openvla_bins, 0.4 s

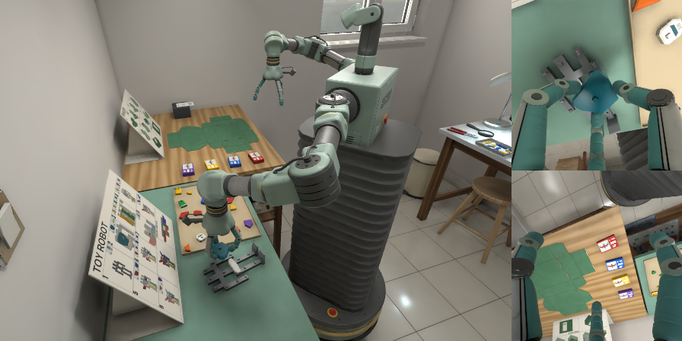R 79 -343 1357, 2 85 53, -55 45 -70, 142, tips 0 -82 147, 71 41 147, -71 41 147. L -107 238 885, 0 84 54, -54 -45 71, 48, tips 0 32 147, 28 -16 147, -27 -16 146. Base. Camera 748, -1 -84 -54

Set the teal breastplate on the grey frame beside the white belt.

128 128 128 128 128 128 255 128 128 128 128 128 128 128 128 128 133 157 125 129 171 155 60 128 128 128 128 128 128 128 128 128 128 128 128
